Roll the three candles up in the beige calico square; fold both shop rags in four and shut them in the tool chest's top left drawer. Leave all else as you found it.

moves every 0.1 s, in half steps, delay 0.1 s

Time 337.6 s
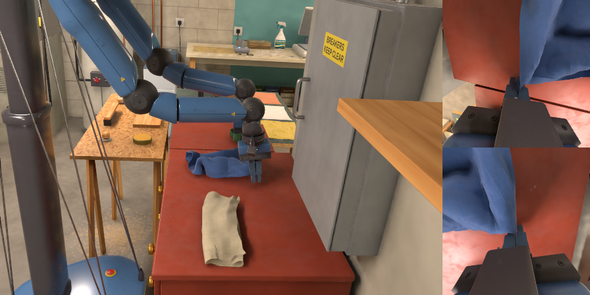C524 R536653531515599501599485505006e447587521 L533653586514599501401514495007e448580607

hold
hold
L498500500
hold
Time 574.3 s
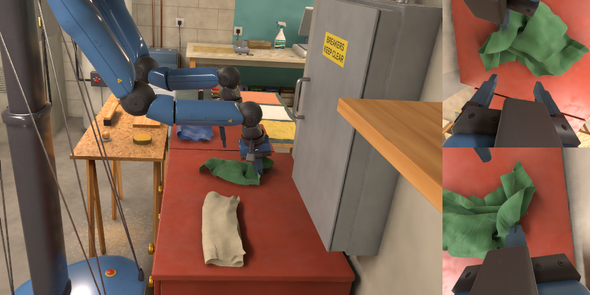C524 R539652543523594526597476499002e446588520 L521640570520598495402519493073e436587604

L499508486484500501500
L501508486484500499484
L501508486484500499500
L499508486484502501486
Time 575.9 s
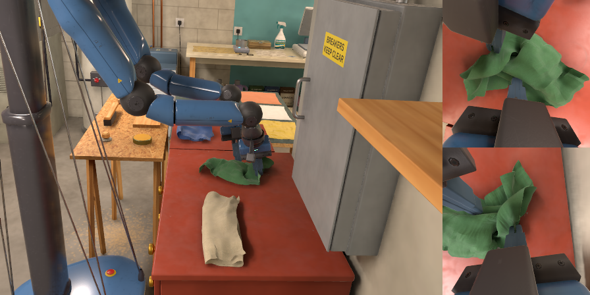C524 R539652543523594526597476499002e446588520 L523653558518591464402515488000e438587607

L502504498
hold
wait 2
L498502500
L498506500
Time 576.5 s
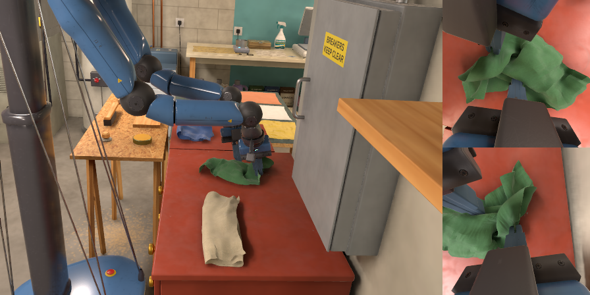C524 R539652543523594526597476499002e446588520 L523654558518591464402515488000e438586606

L498508500
L500506500
L500508500
hold
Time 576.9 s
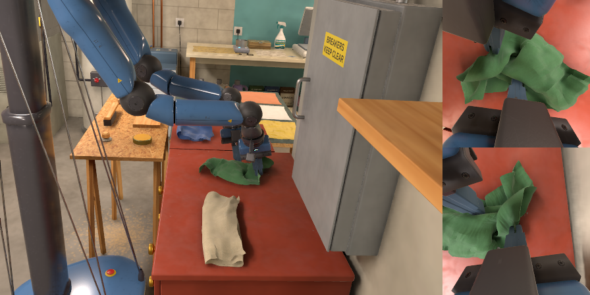C524 R538652543523594526597476499002e446588520 L523655558519591464402515488000e438586606

hold
L500506500
hold
L498508502
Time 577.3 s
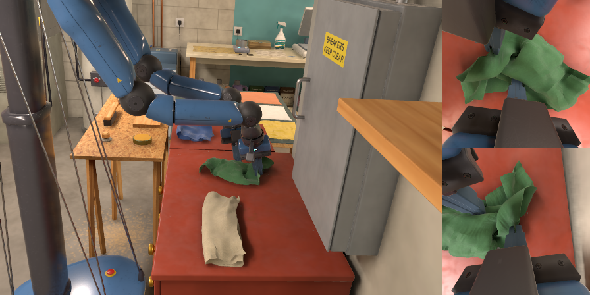C524 R538652543523594526597476499002e446588520 L523655558518591464402515488000e439586606

L494508506
L489508513
L485508517
L485508519
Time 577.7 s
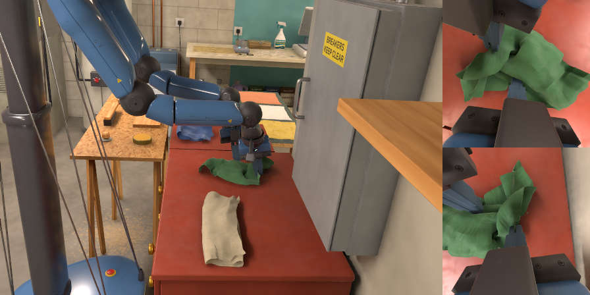C524 R538652543523594527597476499002e446588520 L522655559519591463402515488000e437587607

L485508519
L485508517
L485508517
L485508519
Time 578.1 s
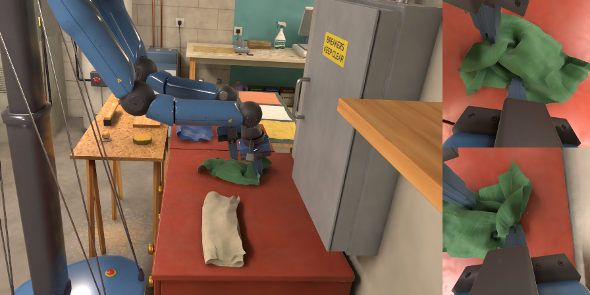C524 R538652543523594527597476499002e446588520 L519655562519591463402516488000e434589609

L485510519
L485508519
L483508519
L483508517
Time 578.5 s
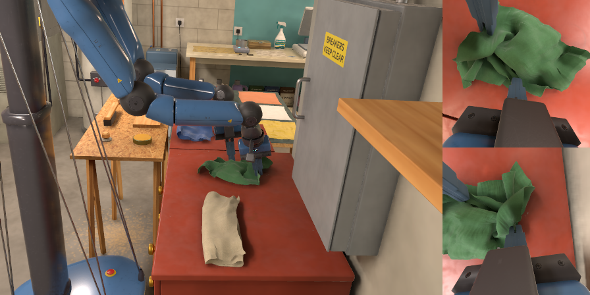C524 R538652543523594527597476499002e446588520 L517655566519591463402516488000e430592611

L485508517
L485508517
L485508517
L485508517
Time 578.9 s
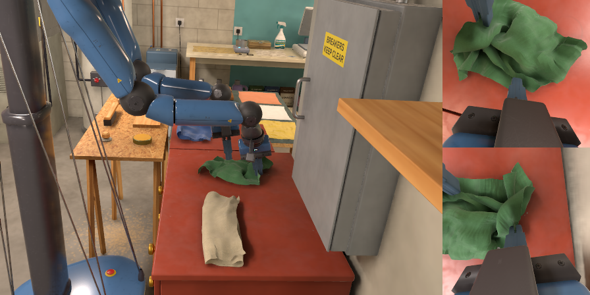C524 R538651543523594527597476499002e446588520 L514655569519591463402516488000e428593613

L485508517
L485508519
L485508519
L485508517
